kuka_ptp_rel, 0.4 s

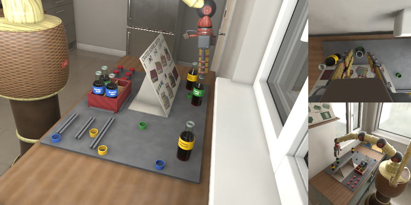R joints -2 58 18 44 -1 51 8, 875 21 200, 15 -1 -99, -9 -100 0, 48. Torso joints 411. Base. Camera 747 -1034 649, -7 84 -53, 99 14 9

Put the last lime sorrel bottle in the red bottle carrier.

PTP_REL {A1 0.13, A2 1.59, A3 0.32, A4 -0.69, A5 0.36, A6 -1.43, A7 -0.27}
GRIP(8.4)
